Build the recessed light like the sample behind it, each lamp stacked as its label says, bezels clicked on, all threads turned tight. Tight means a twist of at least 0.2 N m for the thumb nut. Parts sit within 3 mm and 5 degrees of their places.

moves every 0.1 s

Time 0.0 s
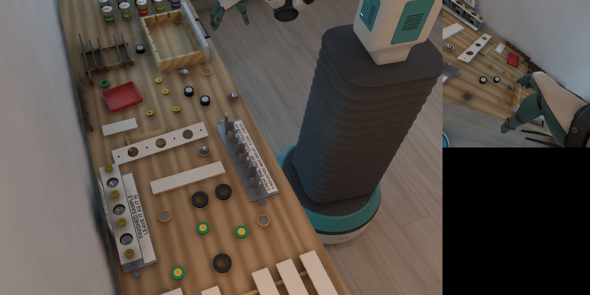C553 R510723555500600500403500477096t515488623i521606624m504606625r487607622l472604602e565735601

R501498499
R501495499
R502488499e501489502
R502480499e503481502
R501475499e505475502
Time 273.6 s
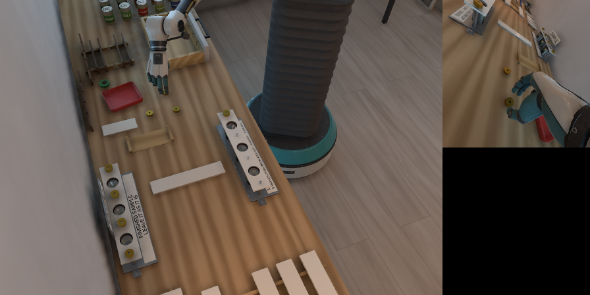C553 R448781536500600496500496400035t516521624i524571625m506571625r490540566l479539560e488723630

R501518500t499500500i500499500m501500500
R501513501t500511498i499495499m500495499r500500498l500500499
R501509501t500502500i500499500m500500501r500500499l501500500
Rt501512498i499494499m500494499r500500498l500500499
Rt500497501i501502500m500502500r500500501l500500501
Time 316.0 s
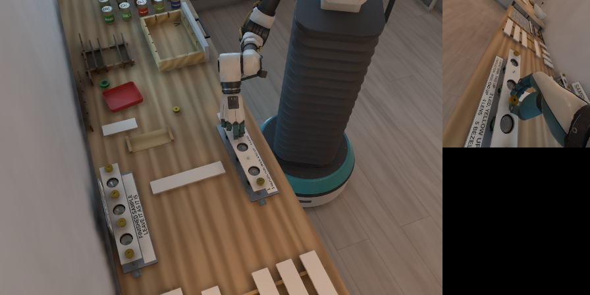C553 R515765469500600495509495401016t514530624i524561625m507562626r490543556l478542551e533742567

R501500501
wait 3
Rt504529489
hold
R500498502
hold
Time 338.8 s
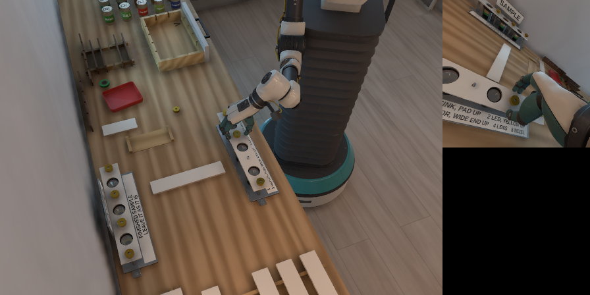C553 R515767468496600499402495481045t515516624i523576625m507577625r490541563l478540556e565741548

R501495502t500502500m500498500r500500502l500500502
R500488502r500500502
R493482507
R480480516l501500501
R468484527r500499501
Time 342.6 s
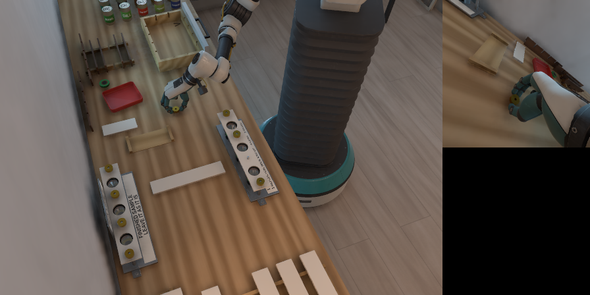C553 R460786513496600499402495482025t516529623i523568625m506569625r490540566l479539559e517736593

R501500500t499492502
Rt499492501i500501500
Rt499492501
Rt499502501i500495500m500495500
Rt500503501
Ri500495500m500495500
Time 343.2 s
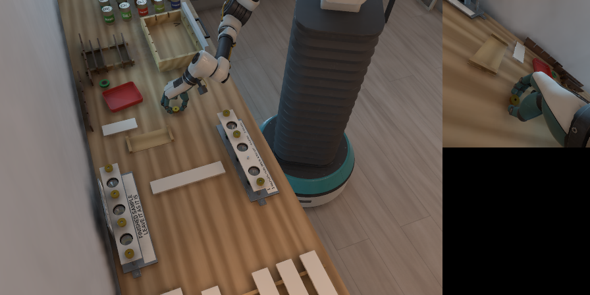C553 R460785512496600499402496482025t515527625i524567625m506567626r490540566l478539560e517736593

Rt500505500i500495500m500495500
Rt500506500i500495500m500494500
Rt500501500i500495500m500500499
Rt500501499m500501499
Rt501514496i499495498m500493497r500500499l501500499
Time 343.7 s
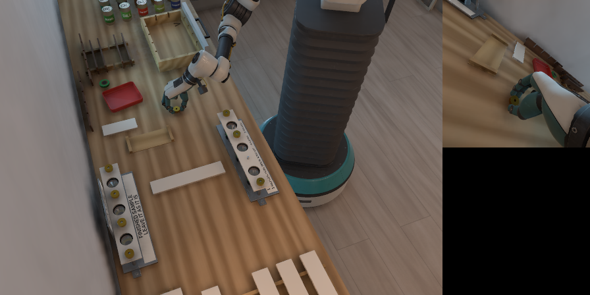C553 R460785512496600499402496482021t515528625i524562626m506565625r490540566l478539560e517736593

Rt502525492i498491496m499488496r500500497l501500497
Rt503533488i498488495m499485494
R500497501t503531488r500500497
R500489501m500485494r500500497l500500498
R500475500t502525491i498490497m500486495l501500498
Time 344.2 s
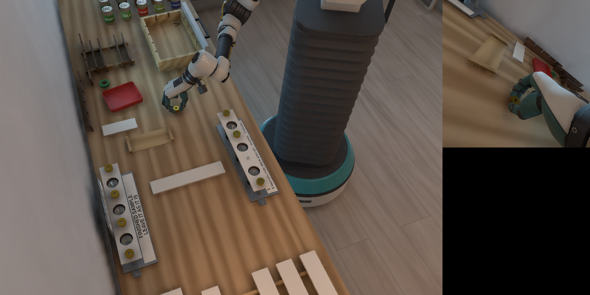C553 R460784513496600499402496482016t515531624i524560625m506564625r490540562l479539556e516735594

R501460499t501520493i498493498m500488495r500500497l501501498
R505451497501498501500r500500497l500501498
R511447491501493500500t501522492i498491497m499487494l500500498
R517455484500488500500t501520493i498492497r500501497l500500498
R522470478500484500500t502523492i498491497m499486494l500501498
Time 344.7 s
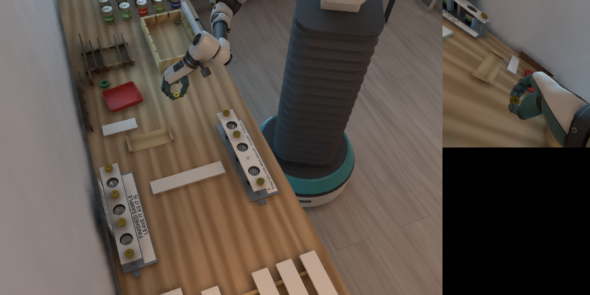C553 R463763510495600499404495474016t515531624i524561625m506564626r491540558l479540553e507726596

R525485474500481500500t502526490i498489496m500485493
R526493472500480500500t502524491i498490496m500486494r499501499l500501499
R526496472500480500500t501520493i499492497m500488495l500501499
R526498473500480500500r499501499
R526498474500480500500r500502499
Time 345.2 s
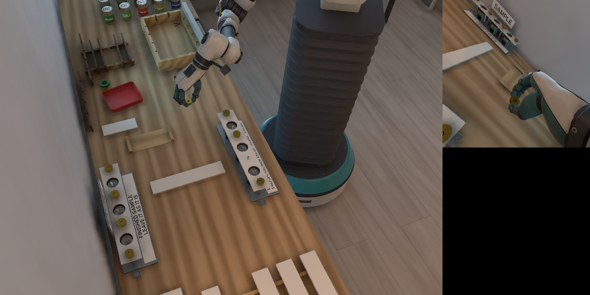C553 R475759496496600498417495444016t515530624i524560625m507564626r490542556l478542551e513733588

R527498474500480500500i498493498
R527497473500480500500
R527497473500480500500
R526497473500480500500
R526498474499480500500
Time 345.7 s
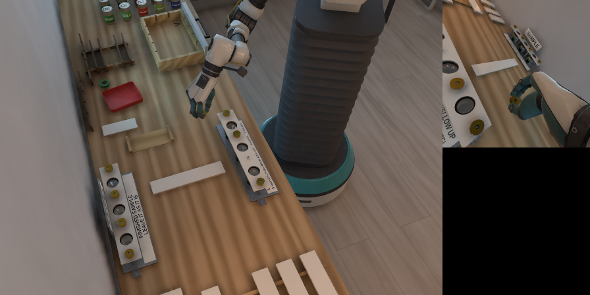C553 R488759483497600497441496419017t515531624i523561625m507564626r490543556l478542551e522738578

R526498474499479499500
R526497474500480500500
R526497474500480500500
R527497474500480500500m499487494
R526497474500480500500t501522493i499491497
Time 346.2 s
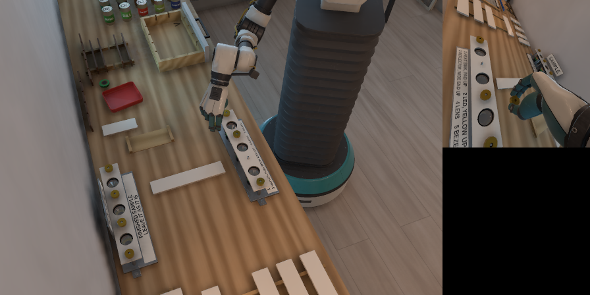C553 R501759470499600496473496404017t515531624i523561625m507564626r490543556l478542551e529740566

R526497473500480500500t501520493i499492497
R526498474500480500500
R527497474500480500500
R527497474499480500500t501522493
R526496475499480500500
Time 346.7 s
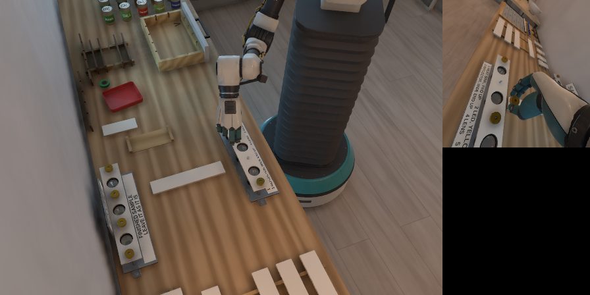C553 R513758456500600496507496400016t515530624i524560625m506563625r490543556l478542551e537737552

R525497476500481500500t500521493i499494498
R523497478500483500500
R519499482500486500500
R513501488499491500500t501521493
R507502495500495500500
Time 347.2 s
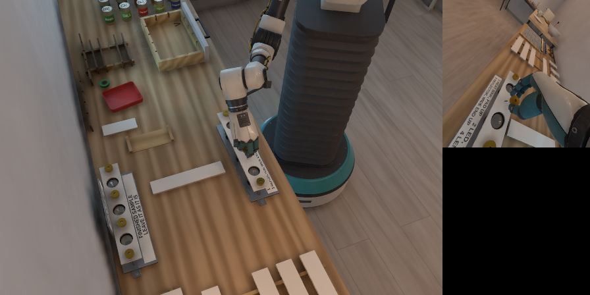C553 R523758446501600496533496406016t515530624i524560625m506564625r490543556l478542551e541732540

hold
R501499501
hold
hold
hold
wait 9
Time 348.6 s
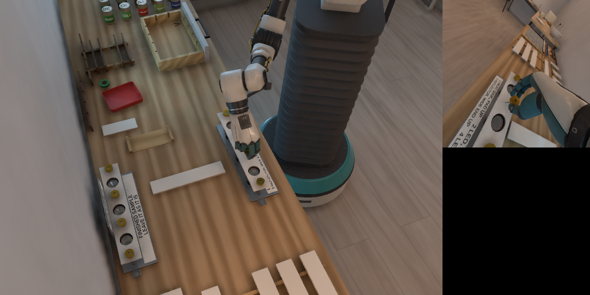C553 R524759446501600497535496406016t515530624i524560625m506564625r490543556l478542551e542732540

R502502502
R503506502
R503509502
R502508501
R501507501
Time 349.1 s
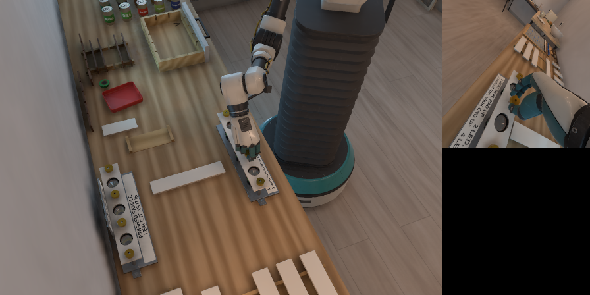C553 R524763446501600497535496406016t515530624i524560625m506564625r490543556l478542551e542732541

R501506501
R501505501
R502504501
hold
R501500501
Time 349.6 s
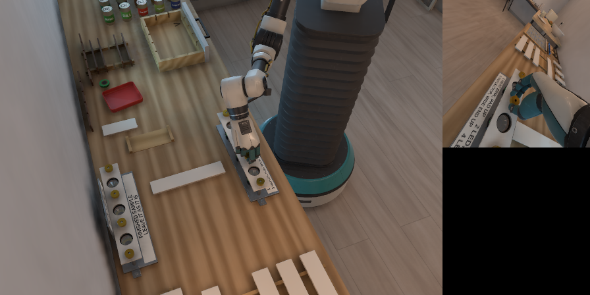C553 R524766446501600497535496406016t515530624i524560625m506564625r490543556l478542551e543733541

hold
R501498501m499486493
hold
R501497501
R501498501t502523492i498492498m500485493
R501499501499512500500t502525491i498491497m500483492
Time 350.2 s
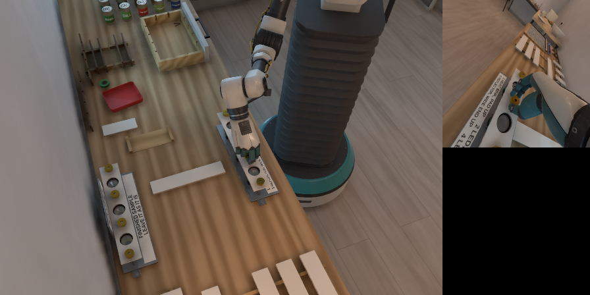C553 R524766446501600497534496406016t515531624i524560625m506564625r490543556l478542551e543733541

R502499500500533500500t503528489i498490496m500482491
R502499500500551500500t501521493i498493498m499486494
R502499500500557500500
R501499500500558501500t502525491i498492497m499484492
R500499499500557501500t502527489i498489496m500482491
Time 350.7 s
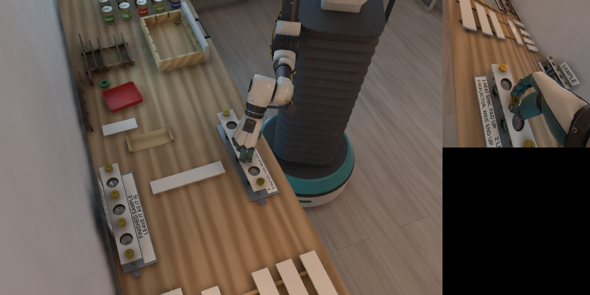C553 R524766445499600497451496413016t515531624i523561625m506564625r490543556l478542551e559738543

R500499499500554501500
R501498500500537501500t501525491i499491497m499483493
R501498501500517501500t501523492i499492497m498485493
Rt501520494i499494498m498486494
hold
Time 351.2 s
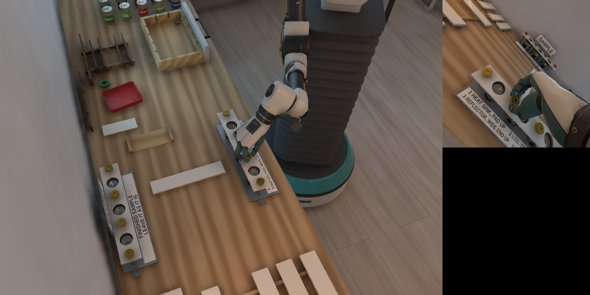C553 R524766445497600497419496441016t515531625i524560625m505564625r490543556l478542551e567734537

Rt502523492i498493498m500484493
R496499501500499500500t501513497i499496499m500491497
R487500501500498500500t500501500i500499500m500499500
R489501494500496500500t499498500i500502500m500502500
R504501480500496501500t498499499i500505500m500507501
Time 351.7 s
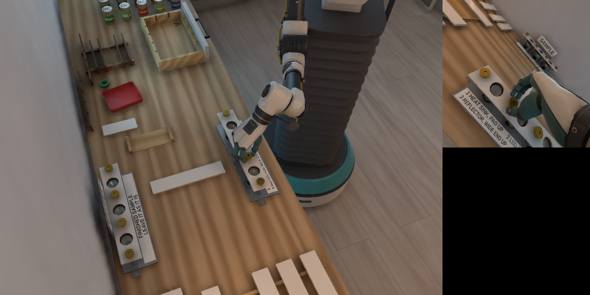C553 R522767443497600497421496438026t516520626i524561625m506563625r490543556l478542551e565734536

R521500477500496501500t498502498i500507500r500499502l500499501
R529499492499495501500t500506498i500506500m500503500r500498504l500498504
R521499518500495500500r500497505l501497504
R499498539500496500500r500499506l501499505
R477497541500496500500
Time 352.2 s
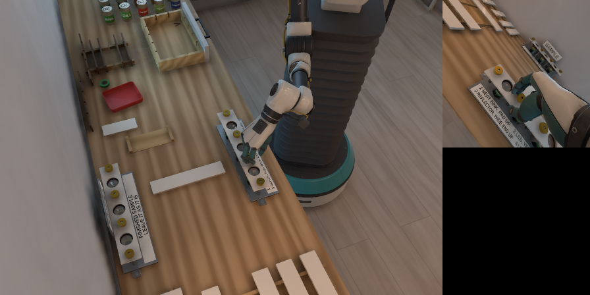C553 R530767444497600496426495433030t515526624i524568625m507575627r490540561l479539555e570736539

R460500531501496501500m499493498r500500504l500500503
R463501511502497500500m499486497l500499502
R481498483500497500500i497491499m500496499r500500502l500500502
R506497464500496500500i499498500m500500501l500500502
R531498461500496500500m500501500r500500501
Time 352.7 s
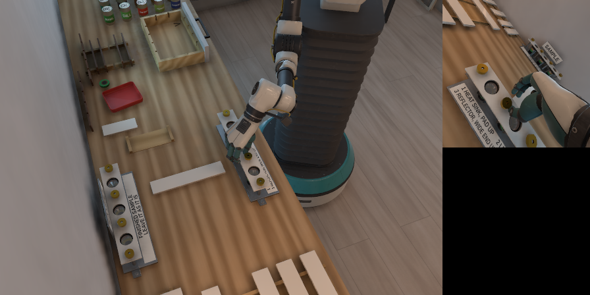C553 R519767444497600498431496428029t508524624i523567625m506567625r490541565l478539559e561735539

R541498476500496500500i501501500m500501500
R541498496498496500500t515505501
R519498519499496501500t511508500
R492500538500496500500t502502500
R470498538500496499500
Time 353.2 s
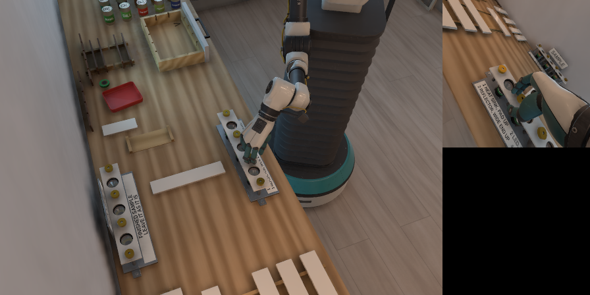C553 R529766447497600495437495423033t516526624i524568625m509579628r490541566l478539560e569738541

R456499526501497500500
R462500506502497500500m498486497
R484499481501497500500i497491499m500496499
R511498465500496500500i499498500m500499500
R536498465500496501500m500501500
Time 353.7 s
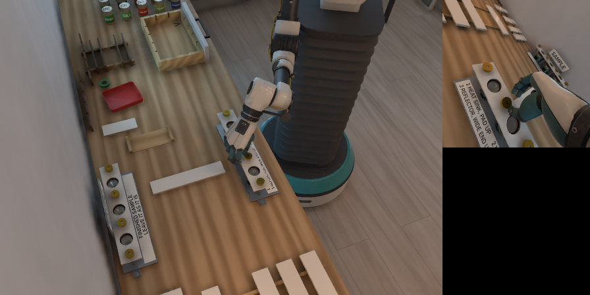C553 R519767443497600497442496419029t508523624i523568625m506567625r490541566l478539560e559736540

R544498481499496501500
R542497502498496499500t514505501
R517498523499497500500t510509500
R487499536500496500500t502502500
R464499533500496500500t499500500
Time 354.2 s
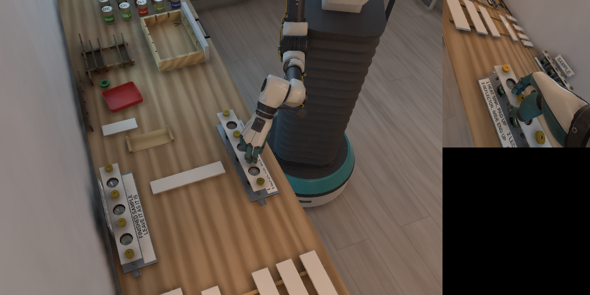C553 R529766447498600495448495415032t517526624i523568625m509579627r490541566l478539560e566739543

R452499519501497501500
R461501501502497501500m497486497
R486498479501497500500i498491499m499496499
R516497467500496500500i500498500m500499500
R541497470500496500500i500501500m500501501
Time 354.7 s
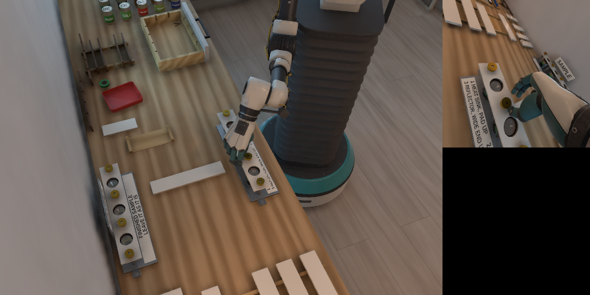C553 R519767442498600497454496412029t508523624i524567625m506567625r490541566l478539560e557736540

R547499488500496500500i500501500
R541498507499496499500t514506501m500501500
R513498524499496500500t509508500
R482499534499496500500t502502500
R460498528500496500500t499500500
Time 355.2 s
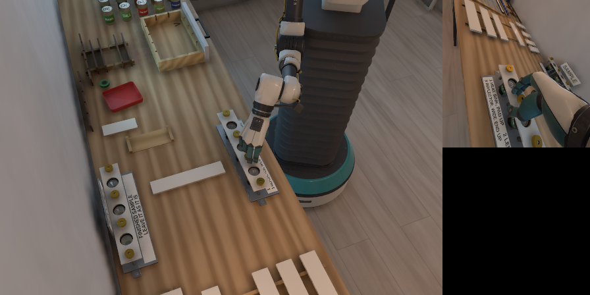C553 R528766448499600495461495408032t517526625i523568625m508578627r490541566l478539560e563740545

R451499513501497501500
R462500495502497501500m498487497
R490499477500497500500i498492499m500496499
R520497470500496500500i500498500m500499500
R545498477500496500500
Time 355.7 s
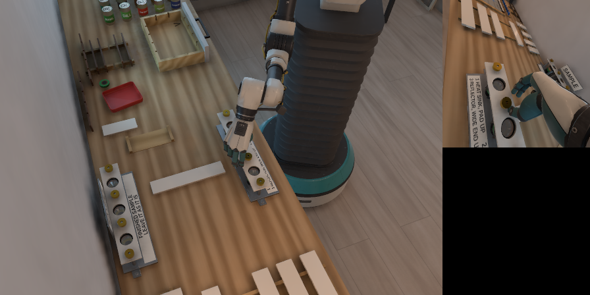C553 R520767442498600497466496406029t509523624i523568626m506567625r490541566l478539560e554736541

R549498494500496500500i500501500
R540498512499496499500t513506500m500501500
R510498526499496501500t509509499
R477499531500496500500t502502500
R457499522500496500500t499500500
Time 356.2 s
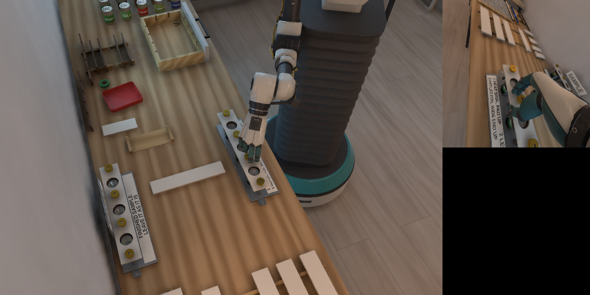C553 R528766448499600495474495404032t516526624i523568625m508578627r490541566l478539560e560740546

R450499506501497500500m499496499
R464500490501497500500i499496499m498487497
R494498476500497500500i499492499m500496499
R525497473500496501500i500498500m500499500
R548497482500496501500m500501501
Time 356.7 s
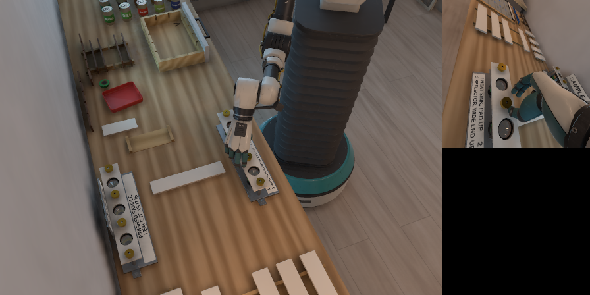C553 R520767442498600497480496402030t509522624i524568625m506567625r490541566l478539560e552735541

R548498500500496500500
R537498517499496499500t512507501
R506498527500496500500t507508500
R474499528500496500500t502502500
R454499516500496500500
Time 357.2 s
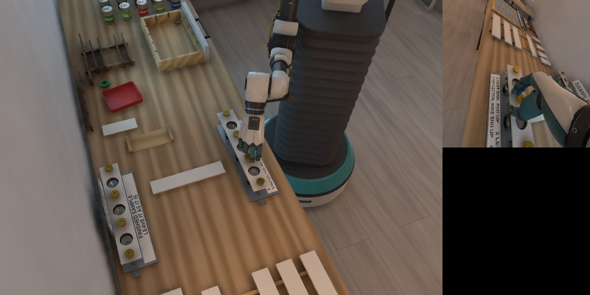C553 R527766449500600495488495401032t516526625i524568626m508578628r490541566l478539560e557740547

R449499499500497501500t499499500
R465500485501497501500m498487497
R497499475500497500500t499500500i498493499m500496499
R529497476500496500500m500500499
R550498488500496500500m500501500
